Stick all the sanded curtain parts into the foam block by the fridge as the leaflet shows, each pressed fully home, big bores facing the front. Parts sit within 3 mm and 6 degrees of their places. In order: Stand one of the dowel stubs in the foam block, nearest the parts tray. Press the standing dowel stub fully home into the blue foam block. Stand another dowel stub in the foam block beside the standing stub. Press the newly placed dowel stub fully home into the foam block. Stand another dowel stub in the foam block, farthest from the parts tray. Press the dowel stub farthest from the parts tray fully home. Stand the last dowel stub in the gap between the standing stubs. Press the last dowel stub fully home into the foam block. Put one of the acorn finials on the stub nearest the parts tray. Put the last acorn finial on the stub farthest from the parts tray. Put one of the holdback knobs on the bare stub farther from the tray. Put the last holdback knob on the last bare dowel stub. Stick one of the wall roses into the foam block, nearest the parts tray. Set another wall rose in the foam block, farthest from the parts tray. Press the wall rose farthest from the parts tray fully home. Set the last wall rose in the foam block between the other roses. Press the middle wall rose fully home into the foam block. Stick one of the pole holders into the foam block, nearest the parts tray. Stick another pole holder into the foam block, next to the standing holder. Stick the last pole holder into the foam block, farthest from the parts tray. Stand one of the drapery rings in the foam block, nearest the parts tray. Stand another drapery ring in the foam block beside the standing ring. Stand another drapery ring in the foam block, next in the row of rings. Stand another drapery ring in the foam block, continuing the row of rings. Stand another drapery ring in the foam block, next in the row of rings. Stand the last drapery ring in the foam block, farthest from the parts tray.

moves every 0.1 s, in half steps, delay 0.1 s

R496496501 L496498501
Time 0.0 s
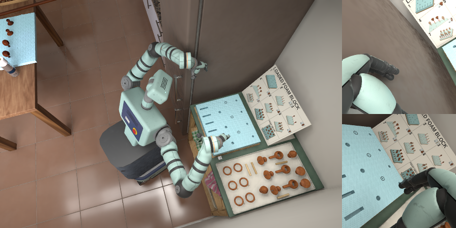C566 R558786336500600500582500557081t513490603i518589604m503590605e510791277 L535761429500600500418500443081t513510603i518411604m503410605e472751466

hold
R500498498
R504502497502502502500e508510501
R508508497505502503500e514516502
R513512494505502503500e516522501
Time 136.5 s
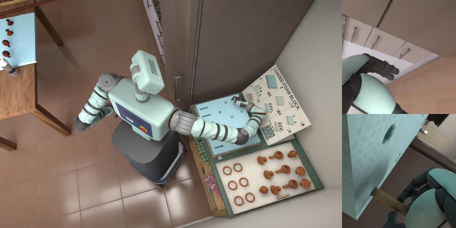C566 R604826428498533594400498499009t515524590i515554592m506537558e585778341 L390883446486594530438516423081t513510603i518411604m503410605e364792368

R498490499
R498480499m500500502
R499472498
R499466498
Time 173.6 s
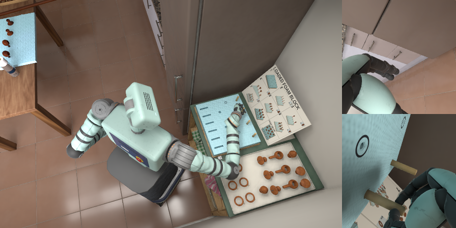C566 R612825405584548526472496596003t515527590i515547592m505537552e572797300 L387883405486594530438516423081t513510603i518411604m503410605e361792328

Rt500498500i500502500
Rt500498500
Rt500496500i499504500
Rt500497500i499505500m500500502
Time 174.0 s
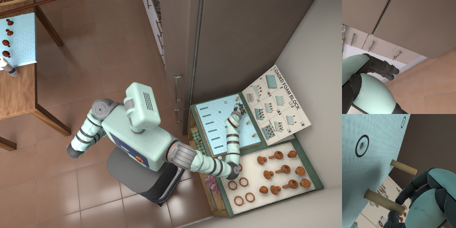C566 R612825405584548526472496596006t515525590i515550592m505537552e572797300 L387883405486594530438516423081t513510603i518411604m503410605e361792328

Rt500501500m500500505
Rt500502500m500499507
Rm500499506
R498488499m500500505
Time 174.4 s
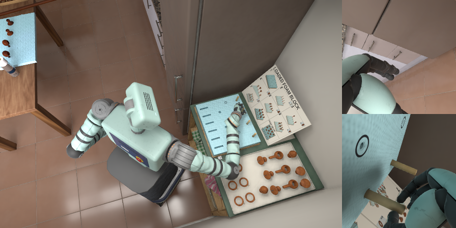C566 R612825405584548526472496596009t515524590i514554592m505537558e572797300 L387883405486594530438516423081t513510603i518411604m503410605e361792328

R498480499
R501476498
R501474498
R501482498
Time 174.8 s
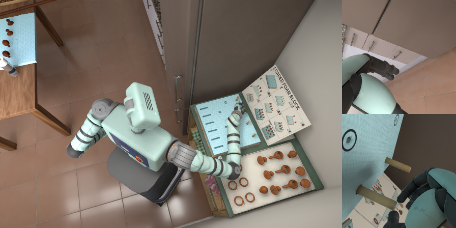C566 R612821405584548526472496596008t515525590i514554592m505537562e573796299 L387883405486594530438516423081t513510603i518411604m503410605e361792328

hold
hold
Rt500502500i501496499
Rt500504500i501494499
Rt500504500
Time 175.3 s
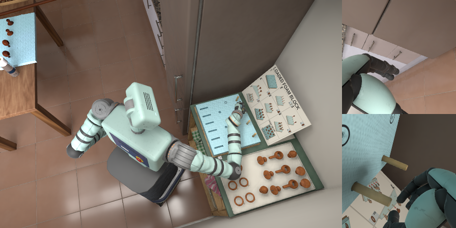C566 R612820404584548526472496596007t515526590i515553592m505537562e574795299 L387883405486594530438516423081t513510603i518411604m503410605e361792328

Ri500495500
Ri500495500
Rt500502500
Rt500503500i501495500
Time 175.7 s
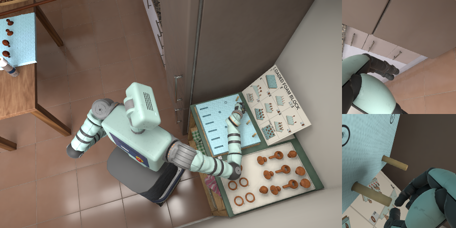C566 R612820404584548526472496596000t515529590i516546592m505537562e574795299 L387883405486594530438516423081t513510603i518411604m503410605e361792328

Rt500504500
Rt500504500
R499504502t500504500
R499512502t500504500
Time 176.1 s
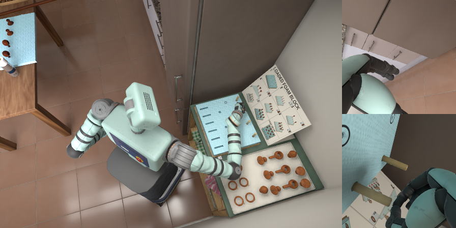C566 R612820404584548526472496596000t515533591i516543592m505537562e574795299 L387883405486594530438516423081t513510603i518411604m503410605e361792328

R502516501t500501498i500497498
R502520499t501507495i501492495m500500498
R504520499t502512492i503488492m500500497
R504520501t502514491i503486490
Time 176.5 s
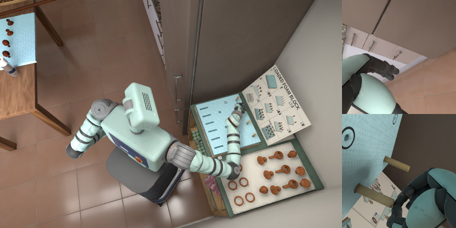C566 R612821405584547527472495596000t514534590i517543591m505537561e573796299 L387883405486594531438516423081t513510603i518411604m503410605e361792328

Rm500500497
hold
R502516499m500500497
R501506498
R498494499m500500498
